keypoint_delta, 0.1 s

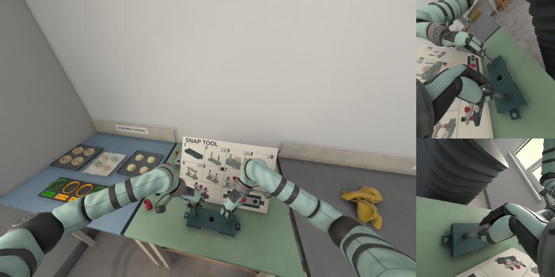R 89 552 250, 0 100 0, -82 0 -57, 9, tips 11 28 104, 18 51 105, 3 48 104. L -50 552 276, -1 100 0, -100 -1 -9, 9, tips 13 -30 104, 18 -52 105, 3 -50 104. Base. Camera 1455, 1 61 79, 100 -1 0

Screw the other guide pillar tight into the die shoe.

R500500499495500486503500514t504511496i499495498m500499500 L500499499512501511492501491t501491496i499507498m500502499 B500500500
